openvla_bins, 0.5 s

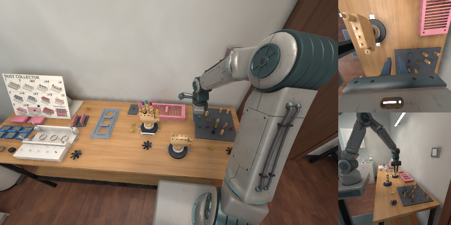R 142 30 754, -1 66 75, 9 -74 66, 18. Base. Camera 784, 0 -66 -75

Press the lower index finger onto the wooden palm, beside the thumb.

199 104 177 127 129 130 42 128 128 128
